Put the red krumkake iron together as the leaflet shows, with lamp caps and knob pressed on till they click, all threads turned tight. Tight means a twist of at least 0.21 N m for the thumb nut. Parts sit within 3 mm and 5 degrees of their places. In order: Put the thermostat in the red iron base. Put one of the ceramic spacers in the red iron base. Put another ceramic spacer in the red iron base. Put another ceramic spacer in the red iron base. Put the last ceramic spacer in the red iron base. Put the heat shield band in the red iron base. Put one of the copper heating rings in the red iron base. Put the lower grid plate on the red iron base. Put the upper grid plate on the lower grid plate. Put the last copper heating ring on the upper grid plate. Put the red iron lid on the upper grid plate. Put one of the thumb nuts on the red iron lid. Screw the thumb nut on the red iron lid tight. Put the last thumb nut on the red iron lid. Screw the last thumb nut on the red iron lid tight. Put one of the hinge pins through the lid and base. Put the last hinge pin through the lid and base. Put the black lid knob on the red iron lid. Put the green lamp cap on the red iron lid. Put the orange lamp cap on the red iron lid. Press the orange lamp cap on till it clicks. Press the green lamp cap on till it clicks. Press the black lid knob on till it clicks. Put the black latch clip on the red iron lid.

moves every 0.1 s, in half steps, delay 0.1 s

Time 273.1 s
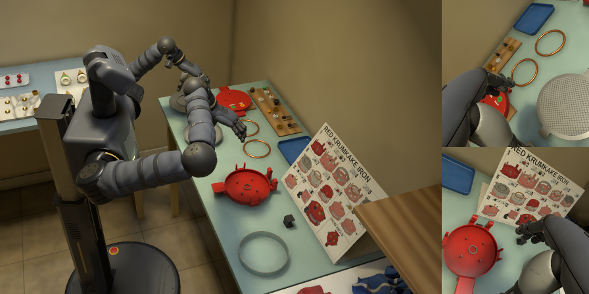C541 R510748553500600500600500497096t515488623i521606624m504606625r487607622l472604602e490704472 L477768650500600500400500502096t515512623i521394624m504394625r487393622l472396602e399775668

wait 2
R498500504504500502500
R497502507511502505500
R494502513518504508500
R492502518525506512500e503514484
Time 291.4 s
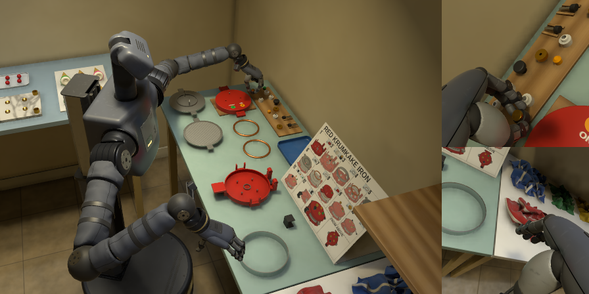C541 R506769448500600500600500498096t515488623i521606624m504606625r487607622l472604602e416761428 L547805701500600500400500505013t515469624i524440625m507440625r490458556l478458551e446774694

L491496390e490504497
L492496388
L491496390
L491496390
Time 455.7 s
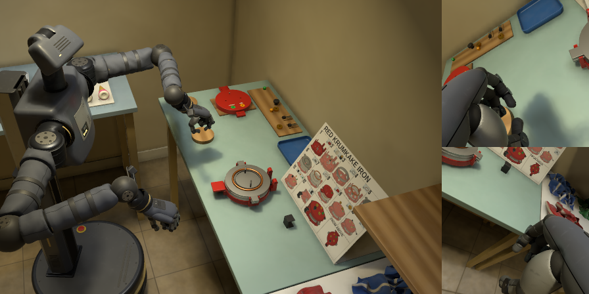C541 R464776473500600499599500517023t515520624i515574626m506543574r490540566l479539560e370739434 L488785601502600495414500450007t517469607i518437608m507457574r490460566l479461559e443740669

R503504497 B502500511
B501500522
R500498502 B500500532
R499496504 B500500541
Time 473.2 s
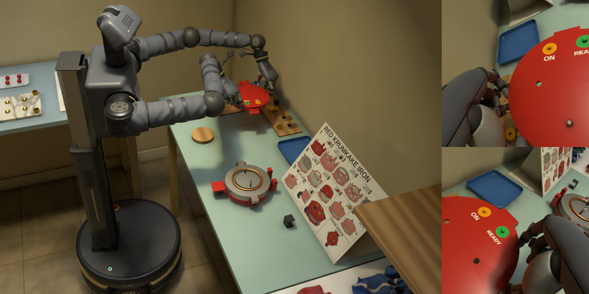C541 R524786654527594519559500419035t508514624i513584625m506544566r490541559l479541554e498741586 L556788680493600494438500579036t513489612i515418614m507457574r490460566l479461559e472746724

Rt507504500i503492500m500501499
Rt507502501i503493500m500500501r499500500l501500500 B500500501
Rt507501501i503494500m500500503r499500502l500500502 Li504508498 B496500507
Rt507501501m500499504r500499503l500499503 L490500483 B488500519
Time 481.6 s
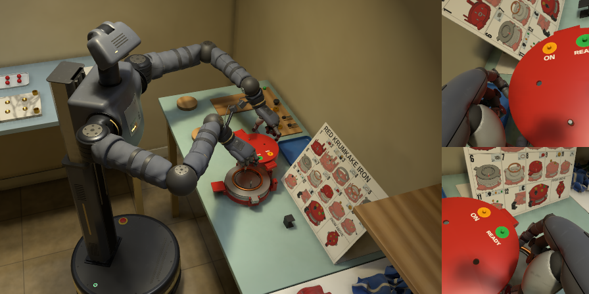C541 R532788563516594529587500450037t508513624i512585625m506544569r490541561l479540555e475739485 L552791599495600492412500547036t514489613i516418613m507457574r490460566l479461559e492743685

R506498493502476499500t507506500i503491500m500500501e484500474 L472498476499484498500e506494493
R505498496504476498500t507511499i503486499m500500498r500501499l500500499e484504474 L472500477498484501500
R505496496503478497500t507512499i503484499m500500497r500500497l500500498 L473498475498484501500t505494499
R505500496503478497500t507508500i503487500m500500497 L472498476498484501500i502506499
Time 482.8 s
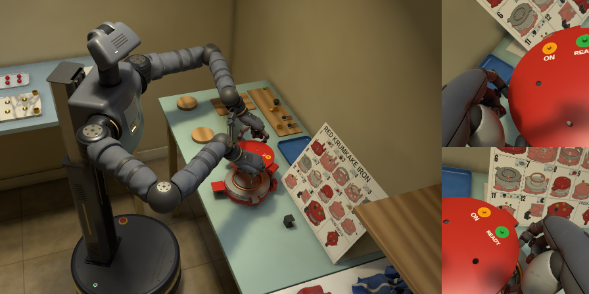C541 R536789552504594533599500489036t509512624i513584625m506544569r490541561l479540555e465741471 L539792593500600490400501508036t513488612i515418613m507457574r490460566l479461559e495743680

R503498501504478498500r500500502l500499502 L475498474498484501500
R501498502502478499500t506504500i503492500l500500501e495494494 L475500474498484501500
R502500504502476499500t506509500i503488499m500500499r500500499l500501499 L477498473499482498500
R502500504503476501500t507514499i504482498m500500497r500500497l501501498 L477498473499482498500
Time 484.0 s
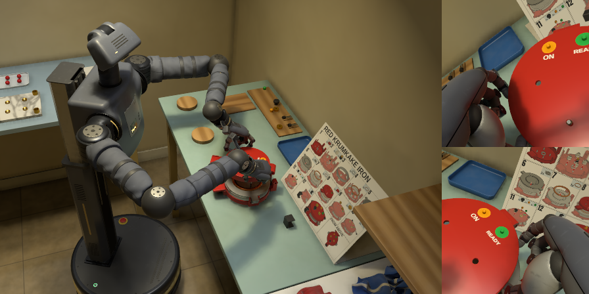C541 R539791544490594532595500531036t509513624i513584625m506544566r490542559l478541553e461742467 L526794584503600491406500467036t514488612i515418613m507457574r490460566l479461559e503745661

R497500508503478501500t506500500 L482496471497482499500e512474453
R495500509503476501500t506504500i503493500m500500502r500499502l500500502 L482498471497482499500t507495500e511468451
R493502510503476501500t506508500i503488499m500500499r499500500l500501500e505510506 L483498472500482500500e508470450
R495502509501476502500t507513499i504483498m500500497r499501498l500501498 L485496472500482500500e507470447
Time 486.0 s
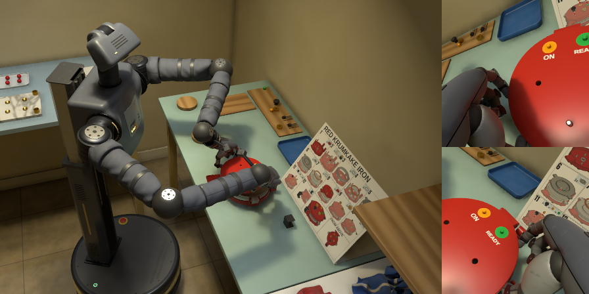C541 R544797541476594526575500566035t509514624i513583625m506544566r490542558l479541553e467751475 L516800572505600494427500432036t513488612i515418613m507457574r490460566l479461559e506734634

R505508522502496505500i503496500m500499503r500499502 L526500499
R494506516t506500501r500499503l500499502
Rm500500503l500500502
R489500514i503496501m500500503r500500502l500500502 L508494494
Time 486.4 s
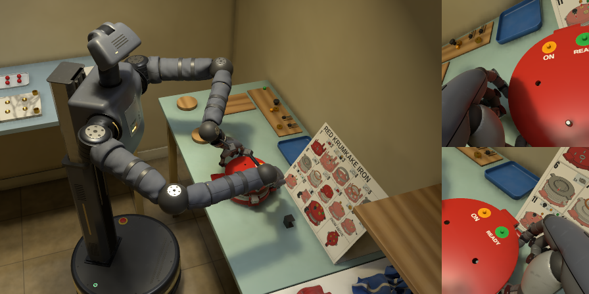C541 R547798542475593527575501566036t509513624i513584625m506544568r490541561l478540555e471751479 L519800573504600494427499432036t513488612i515417613m507457574r490460566l479461559e506734636

Rr500500502l501500502
Rt506500500m500500502 Lt507495500
R491502515t506501500i503495500 L508496494498500501500
R491506515t506505500i503491500m500500499r499500499l500500499 L508500494
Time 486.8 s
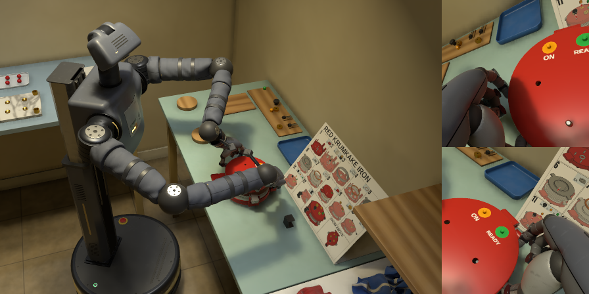C541 R547798542475593527575501566036t509513624i513584625m506544571r490541563l479540557e471751479 L520800573504600494426499432036t513488612i515418613m507457574r490460566l479461559e506734636

R489508516m500500497r499500497l500500498 L508504494
R489510516t506503500i503493500 L508506494t508495500
R489510516t506502500i503494500m500500497 L508506494
R489510516t506501500i503495500m500500499 L508504494t508495499
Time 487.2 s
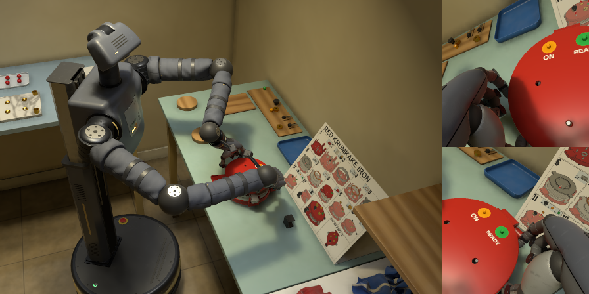C541 R548800542475593527575501566035t509514624i513584625m506544569r490541560l479540555e471752480 L520802573503600494426498432036t513488613i515418613m507457574r490460566l479461559e506735636

Rt506501501i503496501m500500501r500500501
R489506514t506500501m500500502r500500502l500500501
Rm500500502l500500502
Ri503496500m500500502r500500502
R489508514t506502500i503495500 L508502494t507496500
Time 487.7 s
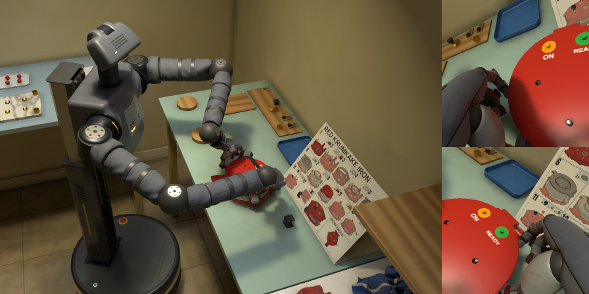C541 R548800543475593527575501566036t509513624i513584625m506544570r490541562l478540556e471753480 L520802573503600494426498432036t514488612i515418613m507457574r490460566l479461559e506735636

R489514514t506503500i503494500m500499500r500500499l501500500 L510508493
R490522513t506502500i503495500m500500499l501500499 L510514493
R490528513t506501501r500500499 L509518491
R490528513i503496501 L509520491i502504500
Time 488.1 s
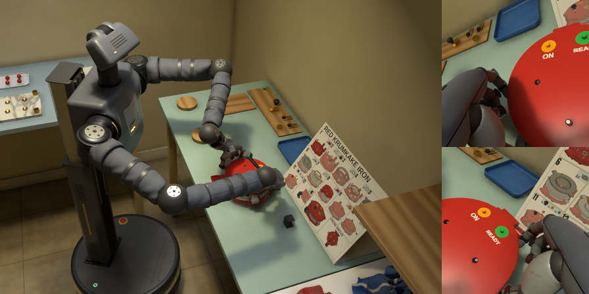C541 R548801543475593527575500566036t509513623i513584624m506544570r490541562l479540556e471754480 L520804573504600494426499432036t513488612i515418613m507457574r490460566l479461559e506736636

R490522513t506501501m500500501r500500501l500500501
hold
Rt506506500i503491500 Li502504501
Rt506511500i503487500m500500498r500501499l500500499
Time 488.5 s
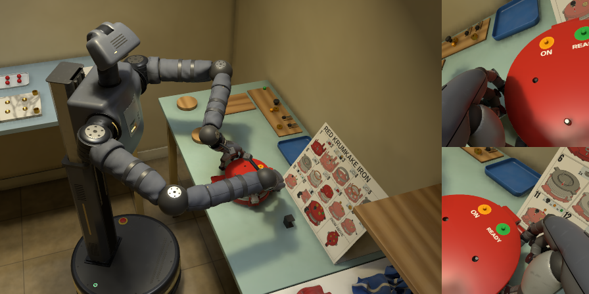C541 R548802543475593527575500567037t509512624i513585625m506544571r490541563l478540557e471754481 L520805573504600494427499432036t513488612i515418613m507457574r490460566l479461559e506737635

R490512513t507516499i504481499m500500497r500500497l501501498 L510504493
R490508513t506515499i503483499 L510500493
R490506513t506512499i503485499m500500497r500500497l501501498 L510498493i502503501
R493506514t506509500i503488500m500500497r500501497l500500498 L511498495
Rt507506500i503491500m500500497l500500498 L513500494e499492494
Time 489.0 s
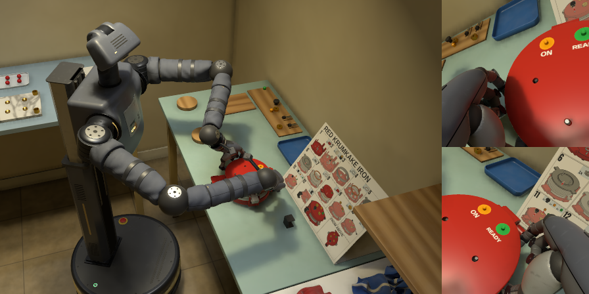C541 R548802543475593527575501567035t509513624i513584625m506544567r490541560l479541555e471754481 L520805573504600494426499432036t513489612i515418613m507457574r490460566l479461559e506737635

R493504514t507504500i503493500m500501498l500500498 L511500495t507495501
Rt507503500i503494500m500501500r500501500l500500499
Rt506502501i502494501m500500502r500500502l500500501
Ri502495501m500499504l501499502
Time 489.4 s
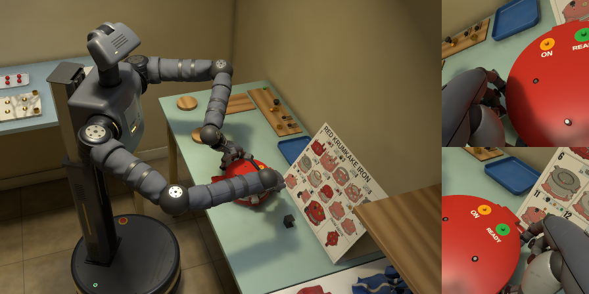C541 R548803543475593527575501567037t509513623i513584625m506544564r490542558l478541552e471754481 L520805573503600494426499432036t513489613i515418614m507457574r490460566l479461559e506736635

Rt506502501m500499504r500499503l501499503 Lt507496499
Rt507505500i503492500
R489502514t507511499i504485499 Li503502500
R489504514t507519498i504478498m500501498r500501499l500501499 L506500495i503502499
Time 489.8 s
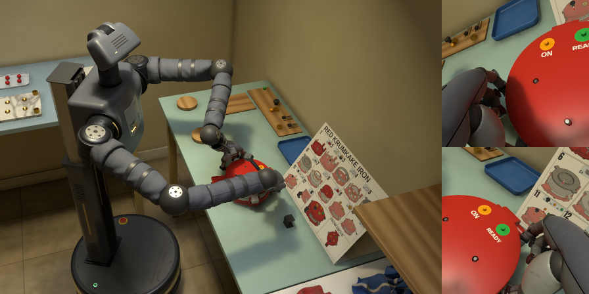C541 R548803543475593527575501567036t509513624i513585625m506543569r490541561l479540555e471754481 L520805573503600494426498432036t513489613i515418614m507457574r490460566l479461559e506736635

R487506515t507517498i504480498m500500497r500500497l500501498 L505502496
R488506516t507512499i504485499r500500497 L506502495
R487508515t507506500i503489499m500500497r500501497l500501498 L506502495t507496499
R487510515t507504501i503492500l500501498 L506504495
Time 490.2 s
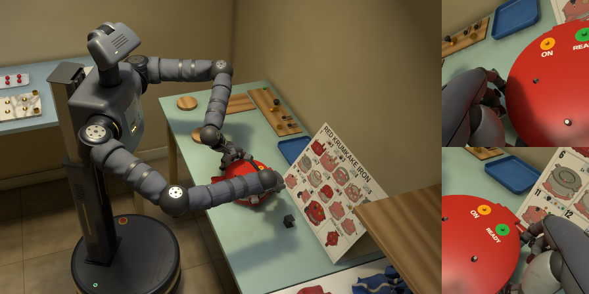C541 R548804543475593527575501566033t508516623i513583625m506544566r490541559l479541554e471755481 L520806573503600494426498432036t513488613i515418613m507457574r490460566l479461559e506737636

R489508514t507502501i503493500m500501498 L508504494
Rt507501500i503494500m500500501r499500501l501500500
R489504514t507501500i503495500m500500502r500499502l501499502
Rt506500500i502496500m500500504r500499503l501499503 Li501503500
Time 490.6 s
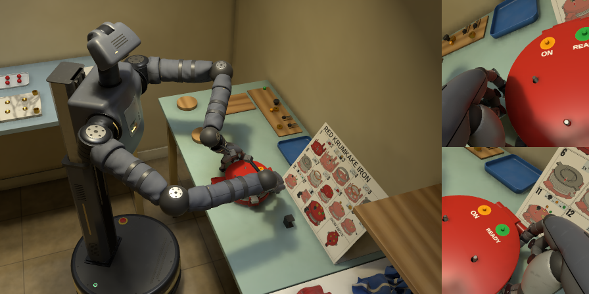C541 R548805543475593526575501567035t509514624i513583625m506544565r490542558l479541552e471755481 L520808574503600494426498432036t513488612i516418613m507457574r490460566l479461559e506738635

R489504514m500500504r500499503l500499503
Rt506500501i502497500r500499503l500499503
R489504514501494502500m500500503r500499503 L506496493499498498500
R489506516t506499501 L506496493499496498500
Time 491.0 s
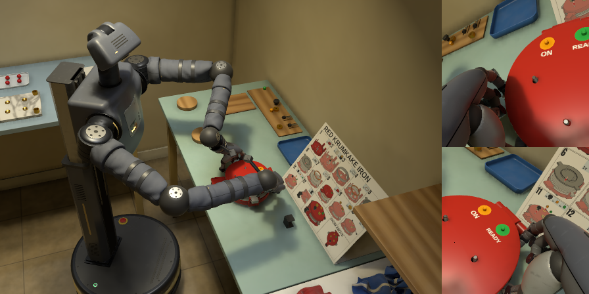C541 R548805543475593526575501567035t509514623i513584625m506544569r490541561l479540555e471756481 L520808573503600494426498432036t513488612i515418613m507457574r490460566l479461559e506738635

R489506516503494501500m500500502l500500501 L506498493
R489506514503494503500r500500501
Rl500500501
Rm500500501r500500501 L506498493497498499500
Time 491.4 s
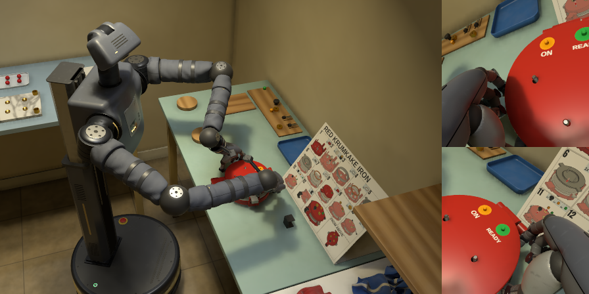C541 R548805543474593526573502568036t509513624i513584625m506544571r490540563l478540557e472756482 L520808573504600494427499431036t513488612i515417613m507457574r490460566l479461559e506738635

R489506514501496502500 Lt508497500
hold
Li502504500
Rl501500501 L507498492500498500500
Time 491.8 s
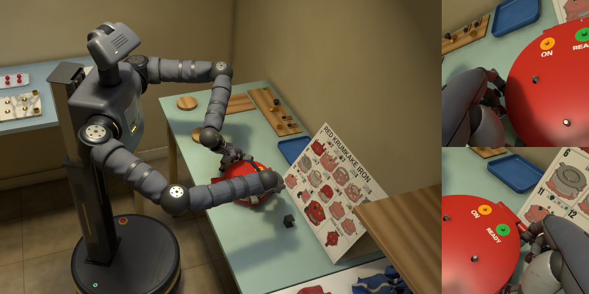C541 R548805543474593525573502568036t509513624i513584625m506544572r490540564l478540558e472756482 L520808573504600494428499431036t513488612i515417613m507457574r490460566l479461559e506738635

hold
hold
R493504510 L503496497t509497500
R496504506e504498505 L498494501i502504500
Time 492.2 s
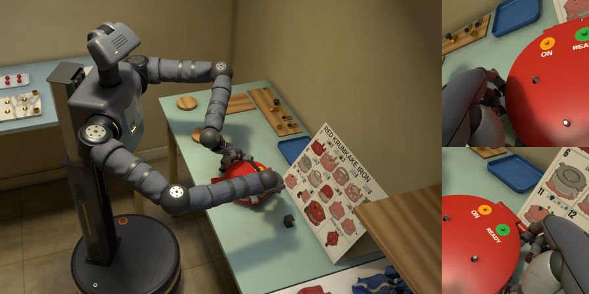C541 R548805543474593525573502568036t509513624i513584625m506544572r490540564l479540558e472756482 L520808573504600495428499431036t513488613i515417613m507457574r490460566l479461559e506738634

R499502503 L495494504
R502500499i502498501 L494494507t508500503i501501506
R504496494t504499501i502499501m500500501r500500501 L491492510t506503506i500500507
R507492490t503497500i501502500m500500502 L487488515t504503505i499499507
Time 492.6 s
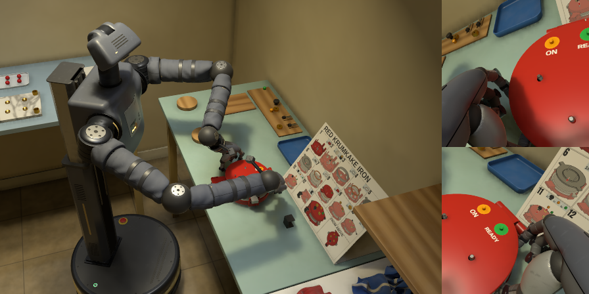C541 R549805542473593526572502569036t513512624i514582625m506544572r490540564l479540558e473755484 L518807575504600494428499431037t520489616i517417619m507457574r490460566l479461559e506737637

R509480490t502496500i501504500r500500502l500499501 L488474512t500501503i498499504e499466512
R509466491 L493460514500502500500t495501501i498498501e495444509
R506448495i500502500l500500501 L500454539500512500500t494502500i499498498e493448547
R503440497 L502458569503524501500e488456591
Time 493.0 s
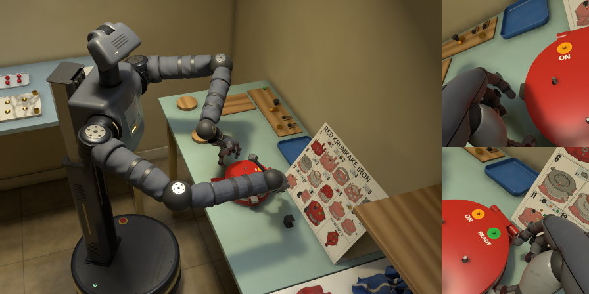C541 R551800541473593526572502569042t515508624i515586625m506544574r490540566l479539559e474753484 L517800578504600494427499432040t519491619i515415622m507457574r490460566l479461559e506731638

R501444502t500499500 L507466593503532501500e478464617
R499460503 L510472601503536501500e466472629
R498478501 L511474603503538501500e451480636
L510474601502538499500e437498642
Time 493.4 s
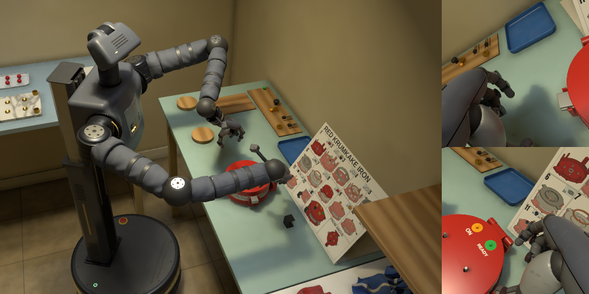C541 R551789541473593526572502569043t515507624i515586625m506544574r490540566l479539560e474748483 L519793600502600495411499455042t515493618i515414620m507457574r490460566l479461559e498722669

L510474601504536498500e423510642
R500500500 L510474601504536500500e408512633
L511474603503536501500
L509474603503538501500
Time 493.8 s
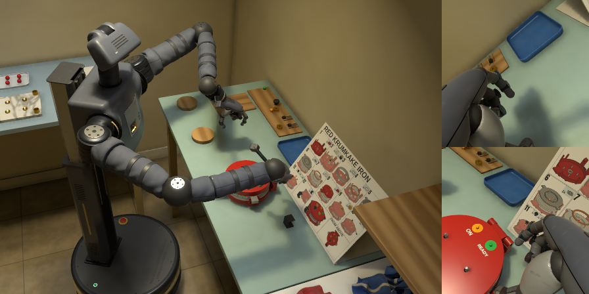C541 R551789540473593526572502569043t515507624i515586625m506544574r490540566l479539560e474748483 L521787622501600496402500481042t515493618i515414620m507457574r490460566l479461559e479725697

L508474602504538500500
L508474602504538498500
L511474603504538498500
L511476603504536500500
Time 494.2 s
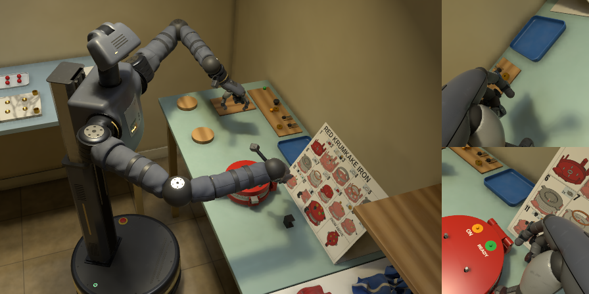C541 R551789540473593526572502569043t515507624i515586625m506544574r490540566l479539560e474748483 L523782641501600498400501505042t515493618i515414620m507457574r490460566l479461559e459732712

L510476596503534501500
L508478586503532501500
L507482565502526499500
L504488544502518499500
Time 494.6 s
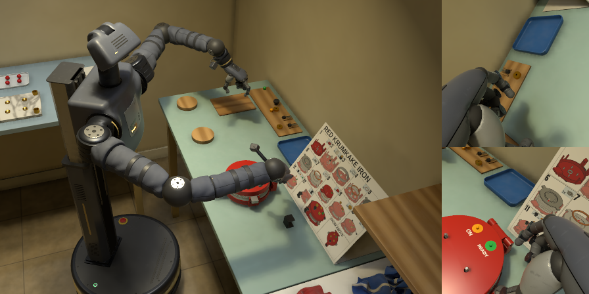C541 R551789540473593526572502569043t515507624i515586625m506544574r490540566l479539560e474748483 L525777661500600499404500529042t515493618i515414620m507457574r490460566l479461559e441740719

L503494521502510499500
hold
L500500500
hold
B500500501
